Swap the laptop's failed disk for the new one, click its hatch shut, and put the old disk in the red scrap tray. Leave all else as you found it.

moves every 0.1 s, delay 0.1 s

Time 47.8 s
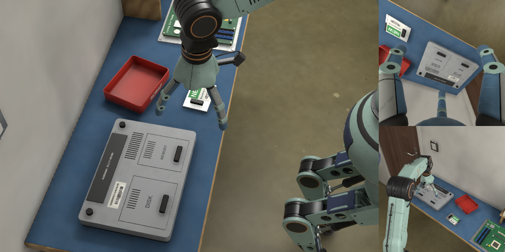C553 R500704422500600500471500404142t500418647i571541647m429541647e582621446

hold
B505501500
B518505500
B531509500
B539511499
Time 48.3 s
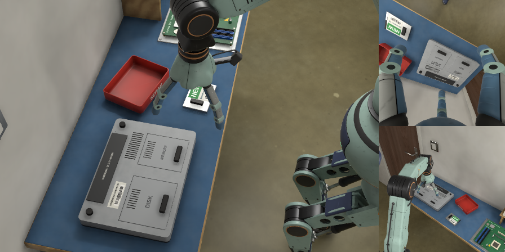C553 R494704423499600500471499404142t500418647i571541647m429541647e575621446

B537511499
B524507500
hold
hold
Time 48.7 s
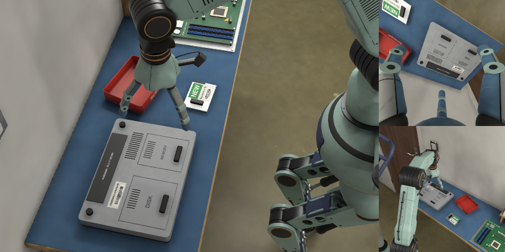C553 R481705423500600500471500404142t500418647i571541647m429541647e563621446

hold
hold
hold
hold
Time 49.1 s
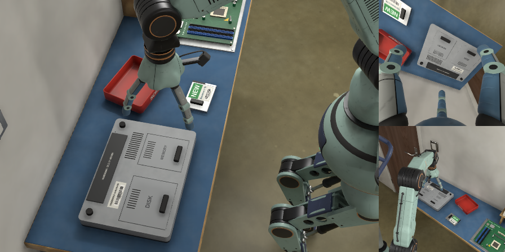C553 R482704423500600500471500404142t500418647i571541647m429541647e564621446

hold
hold
hold
hold
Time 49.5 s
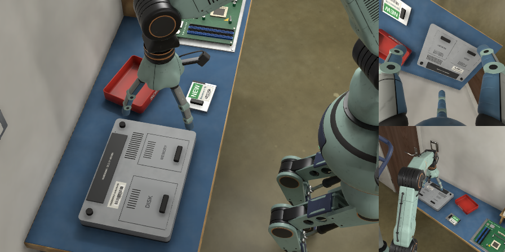C553 R482704423500600500471500404142t500418647i571541647m429541647e564621446

hold
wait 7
R500504494500507500500t500509500i492495500m508495500
R499509487500515500500t500512500i490494500m510494500
R499515477500525500500t500511500i491495500m509495500
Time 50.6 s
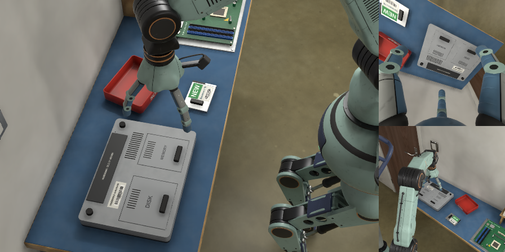C553 R482706420500600500461500408131t500426647i564536647m436536647e563622445

R499519470500534500500t500508499i491495499m509495499
R499523466500540500500t500506500i491495500m509495500
R498524464500542500500t500505500i491495500m509495500
R498525463500543500500t500506500i490494500m510494500
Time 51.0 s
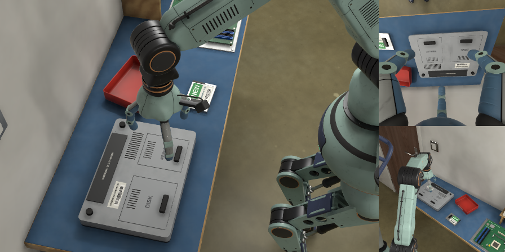C553 R481717404500600500413500451106t500436647i551530647m448530647e557626438

R498525464500543500500t500507500i490494500m510494500
R498527464500542501500t500508500i490494500m510494500
R499531465500540501500t500508500i490494498m510494498
R499536473499532501500t500508500i490494494m510494494
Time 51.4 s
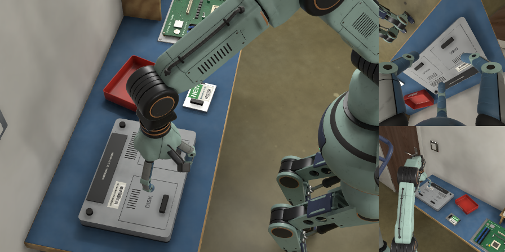C553 R480728390500600501400500504083t500445647i541523646m459523646e550634429

R500538483499521500500t500508500i490494490m510494490
R500530493499510500500t500509499i489494488m511494488
R500520498t500512494i490495492m510495492
R500510500t500512490i492496496m508496496
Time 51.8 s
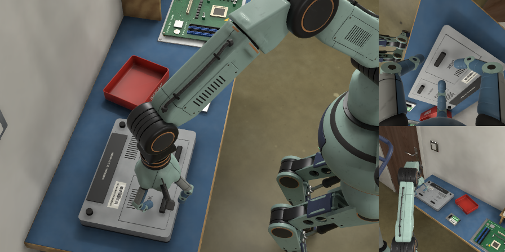C553 R480741385500600500403500523053t500457645i527515634m473515634e546639425

Rt500512488i498499499m502499499
R500500501t500511491i497498499m503498499
Rt500508496
Rt500504500i499499499m501499499
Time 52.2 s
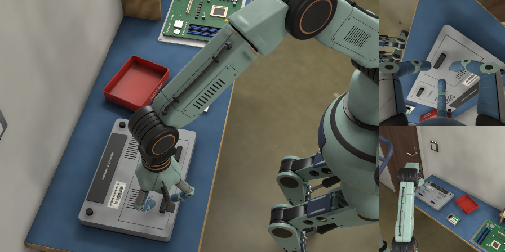C553 R480742386500600500403500523036t500473633i522513633m478513633e546639425

Ri490494494m510494494
Rt500495501i499500500m501500500
R500501500t500504498i499500500m501500500
R500508500t500503499i504503503m496503503
